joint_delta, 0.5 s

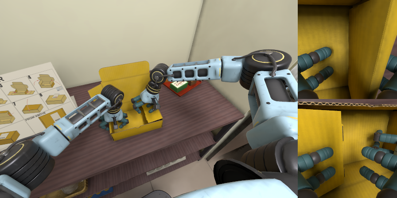R joints 96 54 -112 103 -77 57 140, 475 -166 79, 5 34 -94, 12 93 34, 40, tips 19 -28 112, 19 28 113, -19 28 112, -19 -28 112. L joints 65 -2 -78 59 -124 95 142, 498 -9 7, 3 17 -98, 13 98 18, 46, tips 19 31 115, 19 -31 115, -19 -31 115, -19 31 115. Torso joints 675. Base. Camera 119 -32 575, 62 -29 -73, -42 -91 0

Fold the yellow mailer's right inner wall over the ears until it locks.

R501468485486470513530501t500500500i500500500m500500500r500500500 L496474486455491492495512t500500500i500477504m500480504r500501500 T499 B500500500
